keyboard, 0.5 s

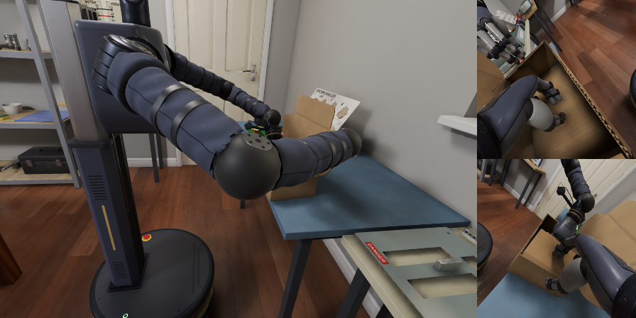R 201 340 617, -7 97 25, -27 -26 93, 47, tips 15 16 125, 23 77 125, 6 79 125, -10 40 66, -21 39 60. L 156 424 754, 1 100 -4, -20 4 98, 22, tips 15 -28 124, 24 -66 125, 6 -66 125, -10 -40 66, -22 -39 60. Base. Camera 1182, 3 44 90, 100 -6 0

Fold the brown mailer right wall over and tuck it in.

R> f10 w5 i5 j2 z2 index 0 -1 0 middle 0 -1 1
